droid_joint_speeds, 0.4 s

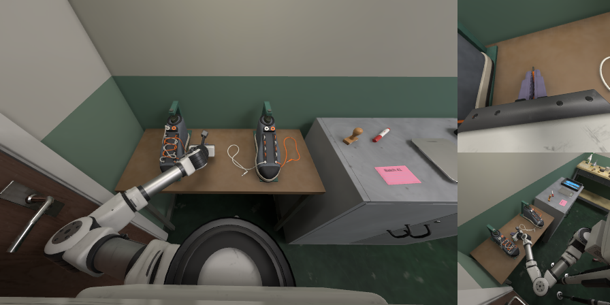R joints -85 76 108 124 161 48 -65, 772 129 15, 82 1 -57, 1 -100 -1, 5. Torso joints 616. Base. Camera 246 1 602, 63 1 -77, 1 -100 0

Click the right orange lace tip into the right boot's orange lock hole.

[0.07, 0.22, -0.14, 0.04, -0.39, 0.08, 0.05, 1.00, 0.000, 0.000, 0.000, 0.000]
